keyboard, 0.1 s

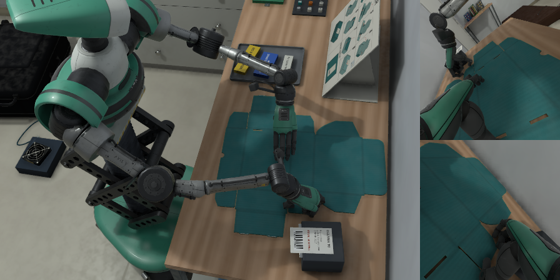R 138 1288 703, -15 99 0, 99 15 4, 30, tips 16 16 107, 16 78 108, 6 44 74, -10 40 67, -21 39 59. L 92 1272 956, -2 100 -1, 10 1 99, 96, tips 16 36 106, 21 -130 107, 4 -130 108, -13 -131 104, -31 -125 83. Base. Camera 1290, -9 79 61, 99 11 0

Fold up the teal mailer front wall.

R> a8 s3 x1
